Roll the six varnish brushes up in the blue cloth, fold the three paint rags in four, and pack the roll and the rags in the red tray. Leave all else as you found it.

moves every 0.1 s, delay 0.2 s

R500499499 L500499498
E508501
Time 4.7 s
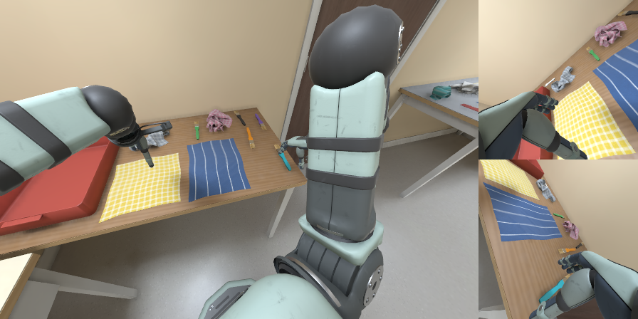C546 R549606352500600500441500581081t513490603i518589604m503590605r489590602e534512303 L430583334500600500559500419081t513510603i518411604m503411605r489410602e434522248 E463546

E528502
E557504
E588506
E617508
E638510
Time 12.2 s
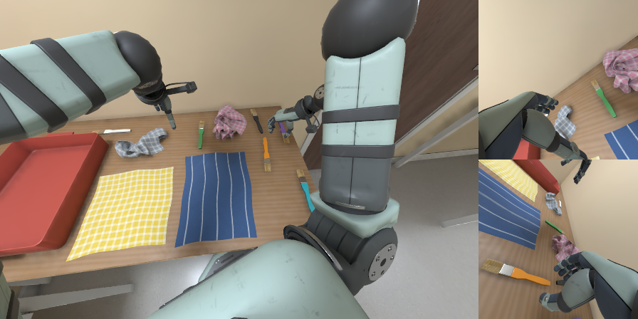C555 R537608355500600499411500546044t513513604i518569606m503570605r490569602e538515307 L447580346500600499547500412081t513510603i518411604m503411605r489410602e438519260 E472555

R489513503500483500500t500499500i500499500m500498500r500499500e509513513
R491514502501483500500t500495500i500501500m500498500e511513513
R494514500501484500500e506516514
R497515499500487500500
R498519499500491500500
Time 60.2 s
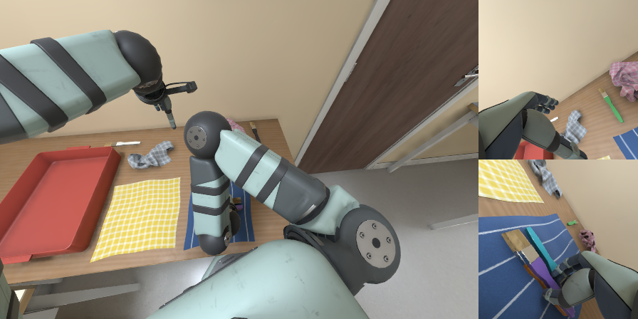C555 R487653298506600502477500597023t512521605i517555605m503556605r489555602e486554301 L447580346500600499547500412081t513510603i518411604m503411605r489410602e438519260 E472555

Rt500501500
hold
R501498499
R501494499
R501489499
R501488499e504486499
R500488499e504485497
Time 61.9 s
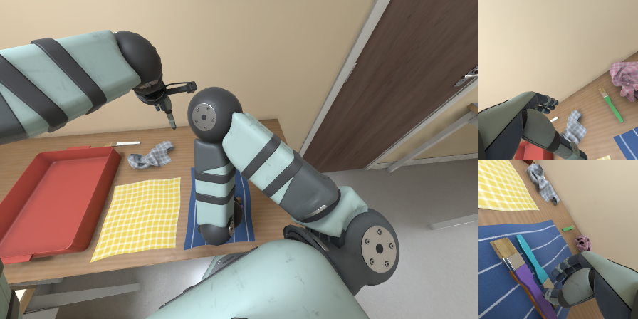C555 R487644303506600502471500596024t512521605i517557605m503558605r489558602e492542302 L447580346500600500547500412081t513510603i518411604m503411605r489410602e438519260 E472555

R504493528501486500500
R505494529501486500500
R506494529500486500500
R507495531500485499500
R508495532501484499500
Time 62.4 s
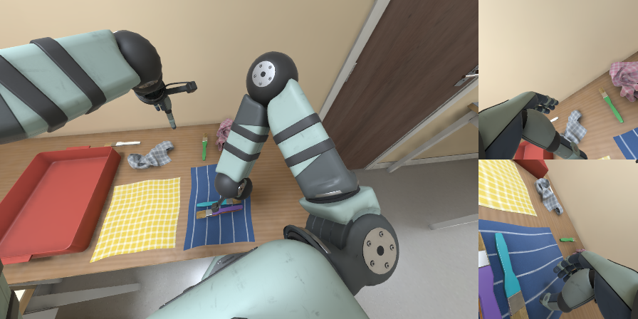C555 R489641318505600504448499586040t512513605i517565605m503566605r489566602e519537320 L447580346500600499547500412081t513510603i518411604m503411605r489410602e438519260 E472555

R509496533501483500500
R510497535501483500500
R513498538501483500500
R517499541501482500500
R520499544500482500500e536516491
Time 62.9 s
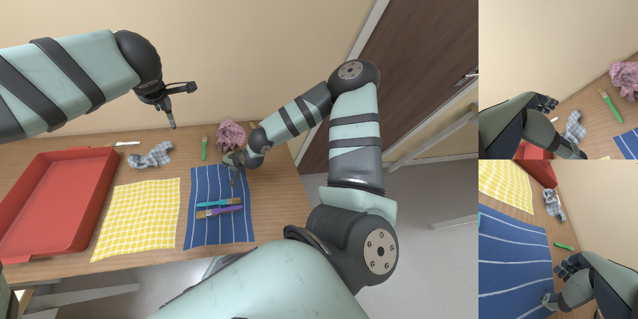C555 R493639336505600505426500567040t512513605i517565605m503566605r489566602e561545326 L447580346500600499547500412081t513510603i518411604m503411605r489410602e438519260 E472555

R523499546500483500500e522513494
R525500546501483499500e512510497
R526501546501483499500e502507501
R526501544500483500500
R525500542501483500500
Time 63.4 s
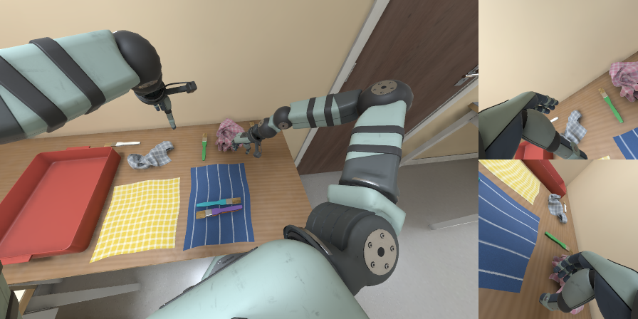C555 R505640361503600506408500540040t512513605i517565605m503566605r489566602e578552322 L447580346500600499547500412081t513510603i518411604m503411605r489410602e437519260 E472555

R524501538501484500500
R522501535500485500500
R519502530500485499500
R516502524501485499500
R513502518500486500500
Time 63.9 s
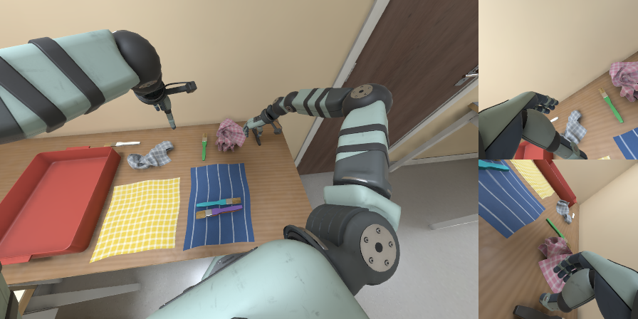C555 R518641384500600507401500510040t512513605i517565605m503566605r489566602e572556326 L447580346500600499547500412081t513510603i518411604m503411605r489410602e437518259 E472555

R510502513500487500500
R506504507501489500500
R502506502501491500500
R501516499500495500500
R500524498
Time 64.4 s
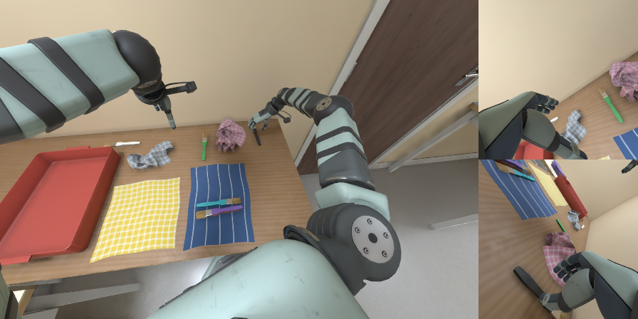C555 R525643394499600507401500484040t512513605i517565605m503566605r489566602e560567331 L447580346500600499547500412081t513510603i518411604m503411605r489410602e437518259 E472555

R500518498
hold
hold
hold
hold
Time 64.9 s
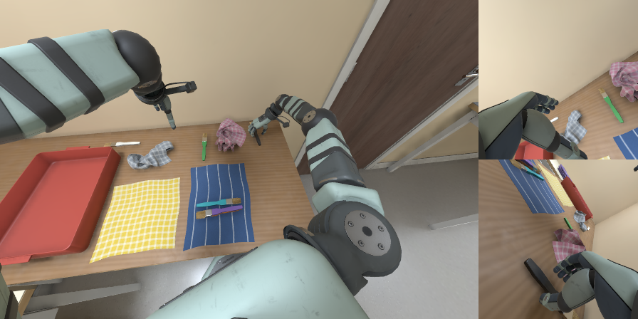C555 R525651395498600507402500480040t512513605i517565605m503566605r489566602e556577331 L447580345500600499547500412081t513510603i518411604m503411605r489410602e437518259 E472555

hold
R499498497
hold
hold
hold
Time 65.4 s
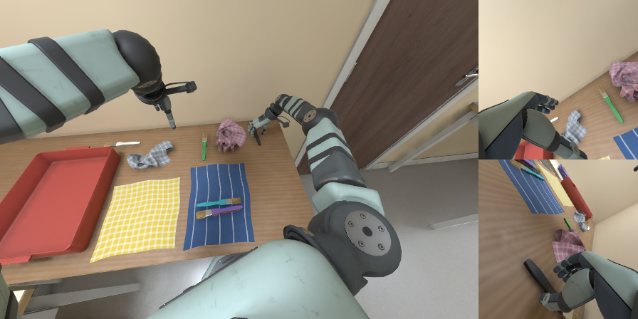C555 R525651394498600507402500480040t512513605i517565605m503566605r489566602e557576331 L447580346500600499547500412081t513510603i518411604m503411605r489410602e437518259 E472555

hold
R499501498
R499503498
R499504498
R499504498
R499504498
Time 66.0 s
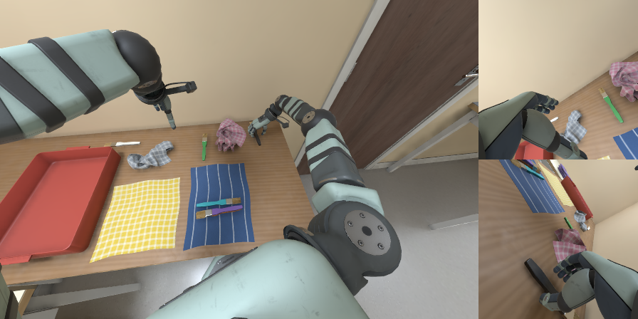C555 R525652395498600507402500480040t512513605i517565605m503566605r489566602e556577332 L447580346500600499547500412081t513510603i518411604m503411605r489410602e437518259 E472555

R499504498
R499503498
R500502497
hold
hold
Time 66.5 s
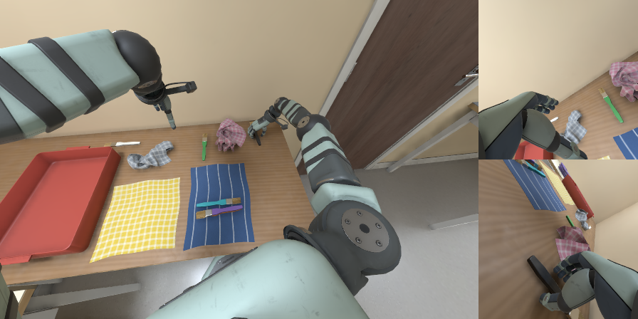C555 R525655395499600507402500480040t512513605i517565605m503566605r489566602e554581331 L447580346500600499547500412081t513510603i518411604m503411605r489410602e437518259 E472555

hold
Rt500505500i500497500m500497500r500497500
Rt500506500i500495500m500495500r500495500
Rt500506500
Rt500505500i500496500m500495500r500496500
Rt500505500i500496500m500495500r500496500
Rt500505500i500496500m500495500r500496500
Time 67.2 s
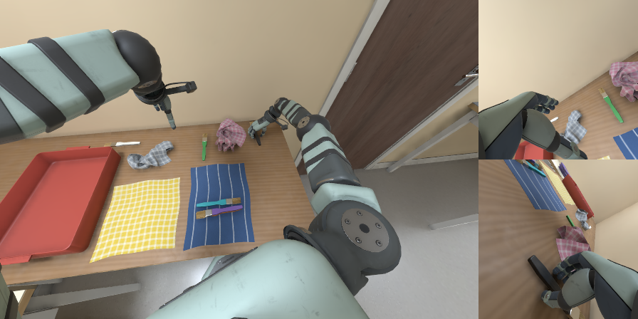C555 R525655395498600507402500480031t512518605i517561605m503561605r489562602e554582331 L447580346500600499547500412081t513510603i518411604m503411605r489410602e437518259 E472555

Rt500505500i500496500m500495500r500496500
Rt500505500i500496500m500495500r500496500
Rt500505500i500496500m500495500r500496500
Rt500505500i500496500m500495500r500496500
Rt500500499i501496500m501500500r500496500
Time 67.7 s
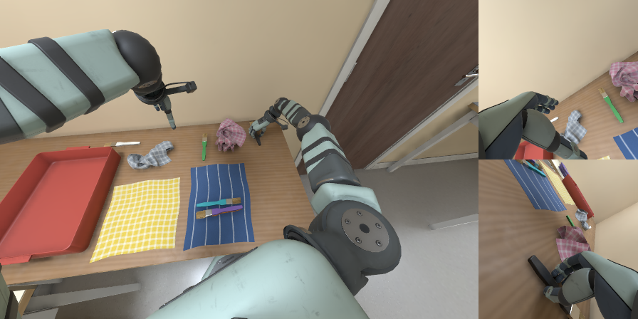C555 R525655395498600507402500480017t512525605i517555605m503554605r489556602e554582331 L447580346500600499547500412081t513510603i518411604m503411605r489410602e437518259 E472555

Rt500504499i500499500m500499499r500495500
Rt501511497i500496499m500497499r500495500
Rt502518494i500494497m500495498
Rt502519493i500492497m500494498
Ri500491497
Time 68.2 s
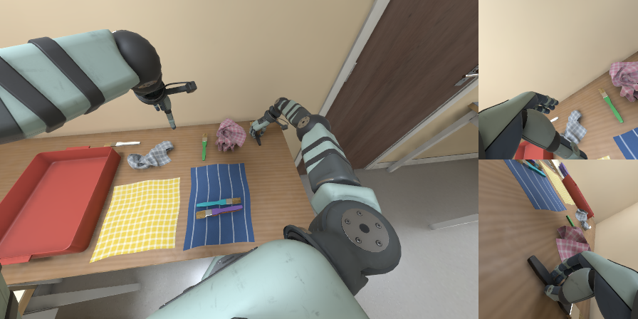C555 R525655395498600507402500480013t513527605i517553605m503552605r489550602e554582331 L447580346500600499547500412081t513510603i518411604m503411605r489410602e437518259 E472555

Rt501517494i499490497m500493497r500497499
hold
hold
hold
hold
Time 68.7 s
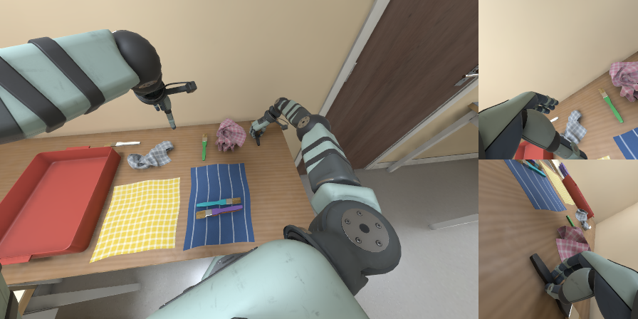C555 R525655395498600507402500480011t513529604i517553605m503552605r489548602e554582331 L447580346500600499547500412081t513510603i518411604m503411605r489410602e437518259 E472555

hold
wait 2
R500487491
R501475484t499517494m501494498
R502473478500501500500
R502478475500504500500
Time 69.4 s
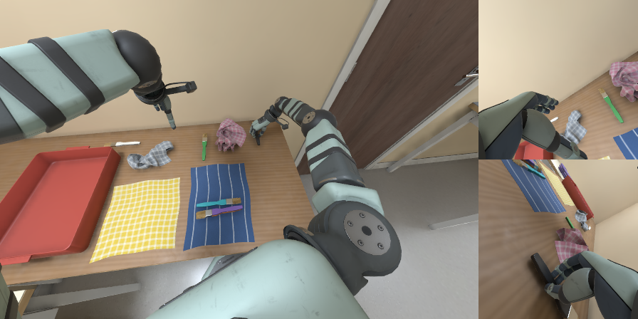C555 R525652393499600507402500480011t514529604i517553605m503552605r489547602e557577331 L447580345500600499547500412081t513510603i518411604m503411605r489410602e438518259 E472555

R499483474500508500500
R496488472500512500500e528478487
R492491468499515500500
R487491465499516500500
R483492463500517500500
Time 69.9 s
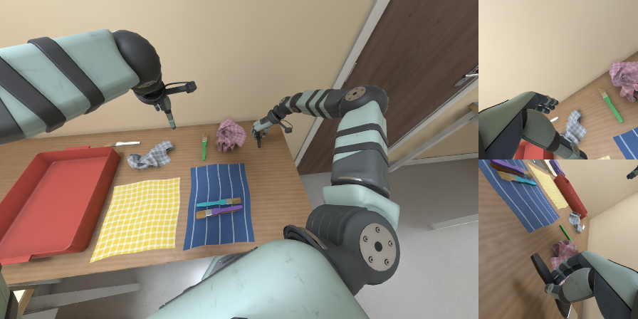C555 R525643380500600508400500495011t513529604i517553605m503552606r489548602e572557326 L447580346500600499547500412081t513510603i518411604m503411605r489410602e437518259 E472555

R478493461500517500500
R475493460499517500500
R472494460500518500500
R471495459500519500500e497496501
R470496458500519500500e485494507
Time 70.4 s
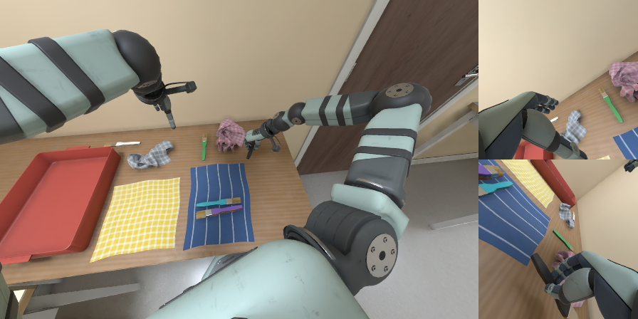C555 R514639360502600507404500527011t513529604i517553605m503552606r489548602e584551318 L446580346500600499547500412081t513510603i518411604m503411605r489410602e437519260 E472555

R470498460500519500500
R471499461500519500500
R473499462500518500500
R474500462499518500500
R474501462499518500500t498516494r501498499
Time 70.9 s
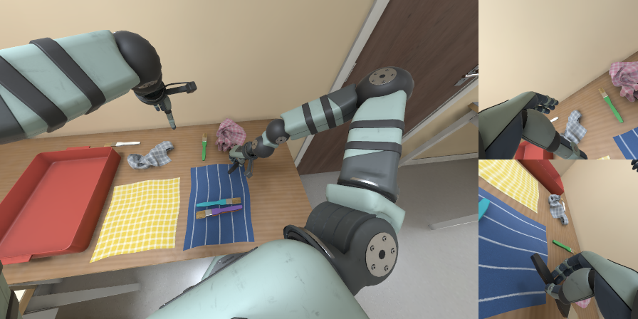C555 R498638338505600506420500559011t513529604i517553605m503552606r489548602e573546322 L447580346500600499547500412081t513510603i518411604m503411605r489410602e437519260 E472555

R473502463500517500500
R472502463500517501500
R472504462500517501500e406497467
R474506464500517500500
R478507469500517500500
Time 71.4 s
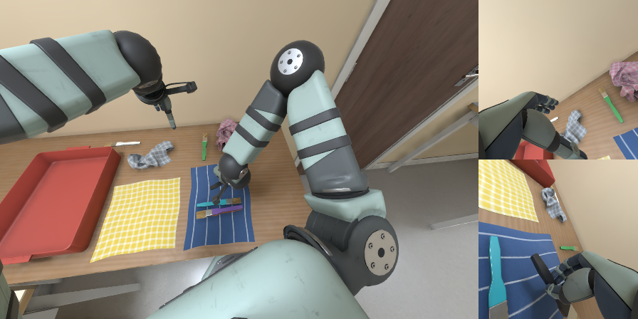C555 R484639319506600504442500581011t512529604i517553605m503552606r490548602e526534320 L447580346500600499547500412081t513510603i518411604m503411605r489410602e438519260 E472555

R483507476500516500500
R487508482500515500500
R492511489500513500500
R496517495500509500500
R499518498500505500500
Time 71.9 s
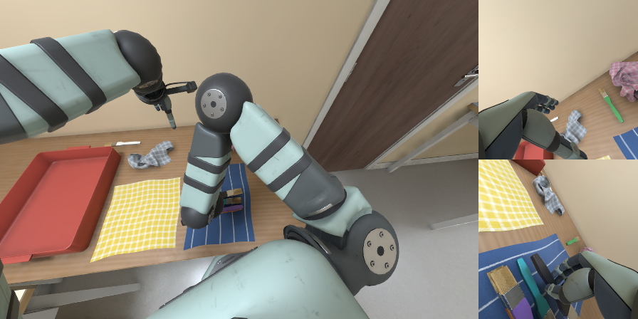C555 R473643306507600502468500595011t512529604i517553605m503552606r490548602e495538303 L447580346500600499547500412081t513510603i518411604m503411605r489410602e438519260 E472555

R501510499
hold
hold
hold
hold
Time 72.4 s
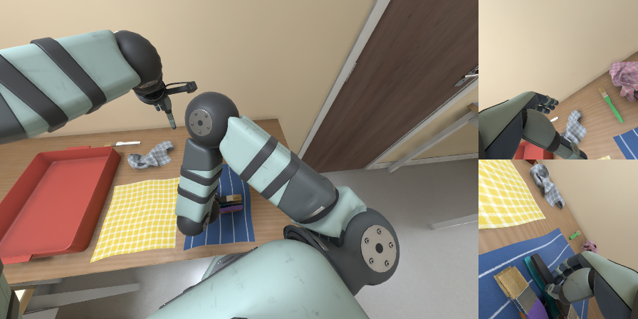C555 R473649305507600502475500597011t512529604i517553605m503552606r490548602e490544300 L447580346500600499547500412081t513510603i518411604m503411605r489410602e438519260 E472555

hold
R500500500
R501501501500501500500
R501500500
hold
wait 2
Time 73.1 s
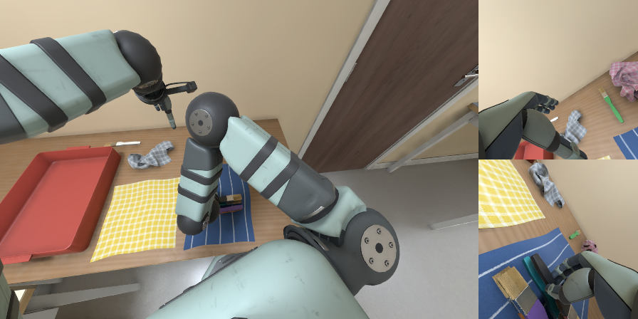C555 R473650305507600502475500597011t512529604i517553605m503552606r490548602e490545300 L447580346500600499547500412081t513510603i518411604m503411605r489410602e438519260 E472555

R501501499
R501502499
R501503499
R501503499
R500502499
R500502499
